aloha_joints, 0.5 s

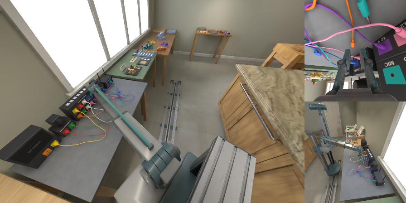R joints 5 87 152 152 -14 -61 31, 904 -132 74, 42 -26 -87, 53 85 1, 23. Torso joints 655. Base. Camera 7 109 805, 45 -52 -73, -76 -65 0
[0.096, 1.527, 0.152, 0.152, -0.251, -1.069, 0.537, 0.24, 0.655, 0.000, 0.000, 0.000]

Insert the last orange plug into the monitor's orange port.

[0.095, 1.518, 0.154, 0.154, -0.296, -1.078, 0.632, 0.24, 0.655, 0.000, 0.000, 0.000]
